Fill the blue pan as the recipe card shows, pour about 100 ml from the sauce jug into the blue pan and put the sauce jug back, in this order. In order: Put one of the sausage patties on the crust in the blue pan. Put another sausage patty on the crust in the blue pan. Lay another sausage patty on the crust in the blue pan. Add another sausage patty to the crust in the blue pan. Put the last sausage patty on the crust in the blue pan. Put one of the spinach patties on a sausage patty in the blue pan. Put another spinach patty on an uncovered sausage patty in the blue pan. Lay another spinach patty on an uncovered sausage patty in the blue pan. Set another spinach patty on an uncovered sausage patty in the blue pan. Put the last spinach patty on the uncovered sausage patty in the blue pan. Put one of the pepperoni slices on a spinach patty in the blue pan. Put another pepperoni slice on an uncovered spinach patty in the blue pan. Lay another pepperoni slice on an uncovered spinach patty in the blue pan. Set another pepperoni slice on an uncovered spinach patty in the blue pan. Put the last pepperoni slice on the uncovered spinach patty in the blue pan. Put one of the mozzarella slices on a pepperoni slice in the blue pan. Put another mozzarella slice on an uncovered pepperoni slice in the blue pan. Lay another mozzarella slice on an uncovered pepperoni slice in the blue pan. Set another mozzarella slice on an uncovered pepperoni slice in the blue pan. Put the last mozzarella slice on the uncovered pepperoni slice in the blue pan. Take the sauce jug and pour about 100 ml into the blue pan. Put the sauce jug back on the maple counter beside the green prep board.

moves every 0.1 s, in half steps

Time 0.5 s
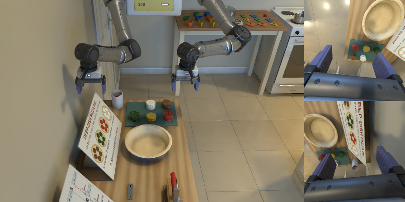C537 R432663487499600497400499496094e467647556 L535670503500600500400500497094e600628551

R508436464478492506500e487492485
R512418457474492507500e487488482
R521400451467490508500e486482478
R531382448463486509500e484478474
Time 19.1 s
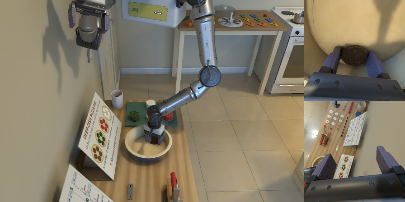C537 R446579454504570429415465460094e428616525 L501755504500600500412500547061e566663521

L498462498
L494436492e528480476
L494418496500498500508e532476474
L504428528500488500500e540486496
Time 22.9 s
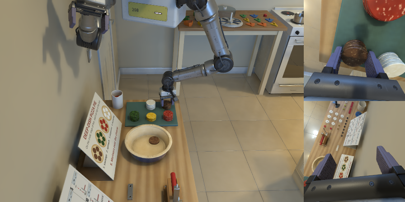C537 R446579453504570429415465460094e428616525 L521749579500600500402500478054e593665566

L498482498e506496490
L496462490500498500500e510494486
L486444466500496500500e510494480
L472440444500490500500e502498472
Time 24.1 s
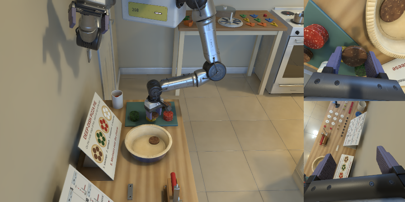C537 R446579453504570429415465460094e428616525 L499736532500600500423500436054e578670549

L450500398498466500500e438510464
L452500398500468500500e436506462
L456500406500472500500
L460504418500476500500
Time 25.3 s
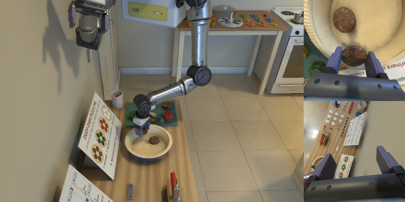C537 R446579453504570429415465460094e428616525 L486739504500600500445500416054e557671538

L502536500
L502550500
L502556500
L500550500e480500496
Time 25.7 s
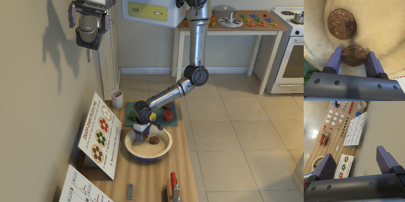C537 R446579453504570429415465460094e428616525 L486749504501600500445500416054e553672539

L500540500
L500528498500500502500
L500518500500500502507
L500508500500500500500
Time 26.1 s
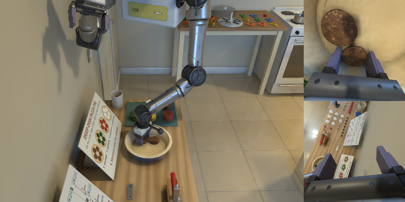C537 R446579454504570429415465460094e428616525 L486755504500600500445500416054e550672539

hold
hold
hold
hold
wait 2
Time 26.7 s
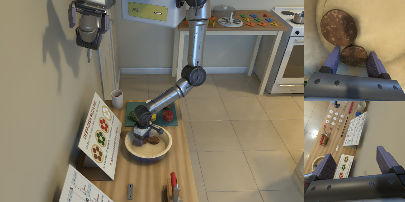C537 R446579453504570429415465460094e428616525 L486755504500600500445500416061e550672539

L500482498
L502460498
L508432494
L516416498500504500508
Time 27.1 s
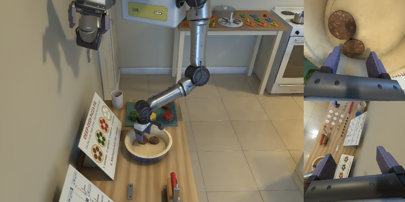C537 R446579454504570429415465460094e428616525 L487744503500600500445500416061e554672539

L528430532500514500500e564494504
L540458572502524500500
L546484598502528500500
L544496604500530500500
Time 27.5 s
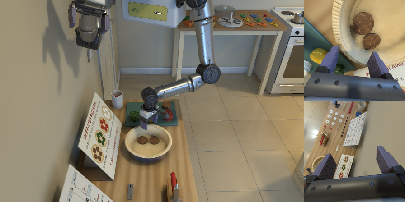C537 R446579453504570429415466460094e428616525 L495736518500600500432500427069e569671543

L544502606500532500500e562494538
L544502604500532500500e558490532
L546502604500532498500e556488534
L544500604502530498500e550486534
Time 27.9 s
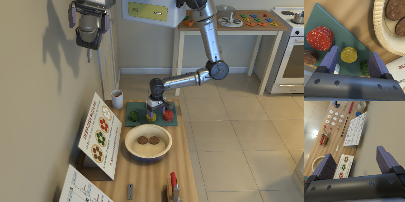C537 R446579453504570429415465460094e428616525 L505736541500600500416500445069e582669550

L544500604502530500500e548486534
L544500602500530500500e546486534
L544502604500532500500e540486534
L542502602500530500500e536484532
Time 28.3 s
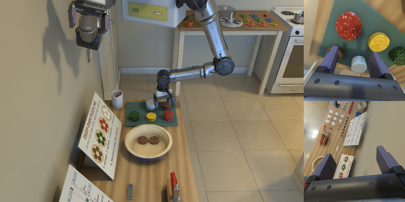C537 R446579454504570429415465460094e428616525 L514736562500600500406500466069e591666558

L540510592500524500500e528486532
L534518580502518500500e520490530
L526520558502512500500e510496522
L516518534500506500500
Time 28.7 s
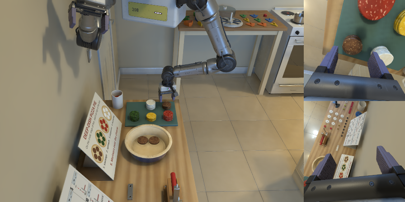C537 R446579454504570429415465460094e428616525 L521740578500600500403500477069e596664564

L506510514
hold
L500500500
hold
L500502500500500500497
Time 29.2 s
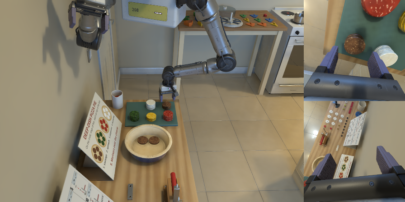C537 R446579453504570429415465460094e428616525 L521741579500600500403500477069e596664565

L500516498500500500496
L500532498
L498540498
L498540500
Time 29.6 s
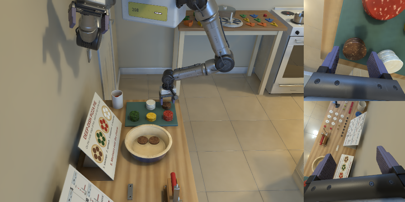C537 R446579453504570429415465460094e428616525 L521747578500600500403500477065e594665565

L498530500500502500497
L500520500
L502510500500500500497
hold
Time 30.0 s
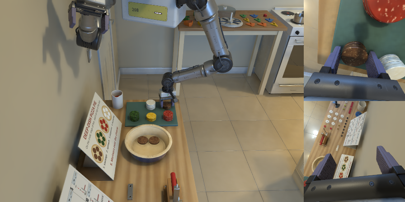C537 R446579453504570429415465460094e428616525 L521751579500600500402500478059e592666566

L500500500500500500497
hold
L498500500500500500497
L500500500
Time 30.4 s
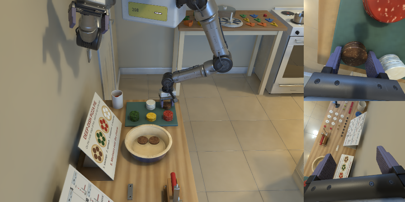C537 R446579453504570429415465460094e428616525 L521751578500600500402500478055e592666566

hold
hold
hold
L498482498
L496460490e512494486
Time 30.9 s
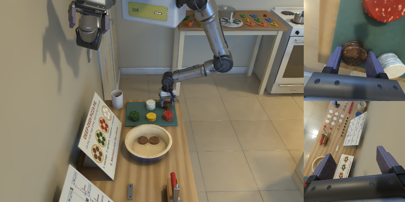C537 R446579454504570429415465460094e428616525 L521749578500600500402500478054e592666566

L488440470500502500500e512492472
L478432448500506500500e506496460
L464448426500518500500e488502444
L458474410500530500500e472506430
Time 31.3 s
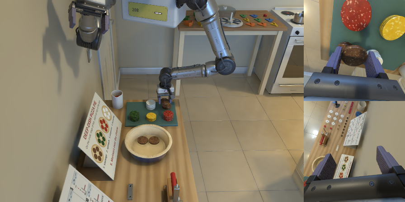C537 R446579454504570429415465460094e428616525 L515737566500600500401500487054e593665558

L454490400500536500500e462506424
L456498404500536500500e460504424
L458500406500538500500
L458500406500538500500
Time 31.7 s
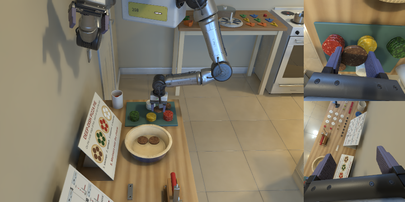C537 R446579454504570429415465460094e428616525 L506736545500600500401500515054e585666542

L458500408500538500500
L458500408500538500500
L458500408500536500500e454486432
L458500406500536500500e452482432
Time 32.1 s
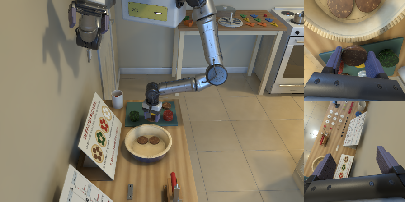C537 R446579453504570429415465460094e428616525 L497736526500600500409500541054e575664527

L458498408500538500500
L458498408500538500500
L458500406500538500500
L456500406500536500500
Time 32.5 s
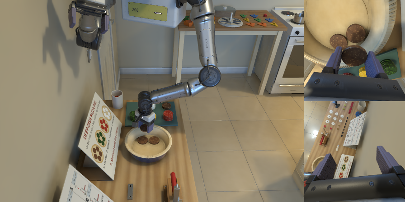C537 R446579453504570429415465460094e428616525 L488736506500600500424500565054e564660515

L460502412500534500500
L464504422498530500500
L474508444498522500500
L484510466500514500500
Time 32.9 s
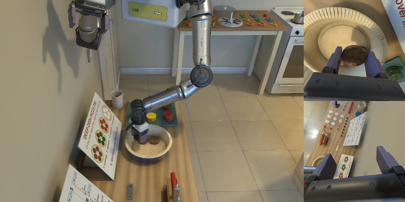C537 R446579453504570429415465460094e428616525 L481738491500600500438500578054e553656509

L494508484
L498502494
hold
hold
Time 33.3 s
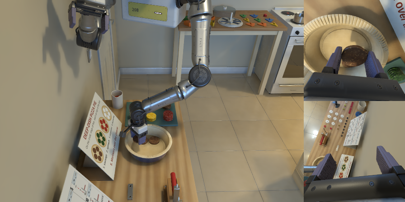C537 R446579453504570429415465460094e428616525 L480738490500600500439500579054e551656508

hold
L500518500
L500536500e482504506
L500550502500502500500
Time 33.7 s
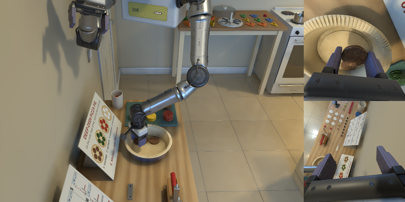C537 R446579454504570429415465460094e428616525 L480743490500600500439500579054e549656509

L500554500
L500552502
L498542500
L500526498
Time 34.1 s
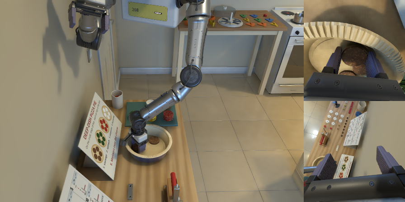C537 R446579454504570429415465460094e428616525 L480754490500600500440500580054e542659513

L502516500500500500507
L500508500
hold
hold
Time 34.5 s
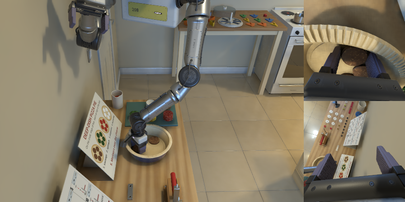C537 R446579453504570429415465460094e428616525 L480755490500600500440500580061e540659514

hold
hold
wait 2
L502482502
L504462502
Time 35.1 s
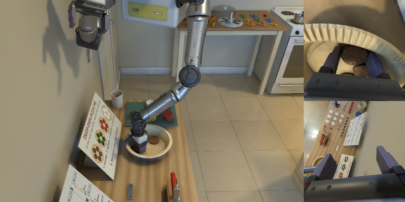C537 R446579454504570429415465460094e428616525 L480754490500600500440500580061e542659513

L512434504498498500500
L520418512500496500507
L532430540500486500500e578488488
L538456568500474500500e574500510
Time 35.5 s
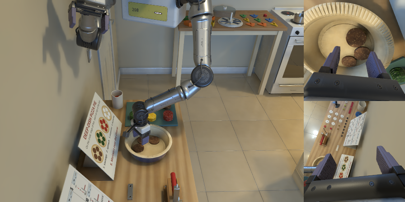C537 R446579453504570429415465460094e428616525 L484739493500600499436501577061e556656509

L540482592502466500500e566514532
L540494594502464500500e558520544
L538500592500462500500e552520550
L538502592500462500500e548520552
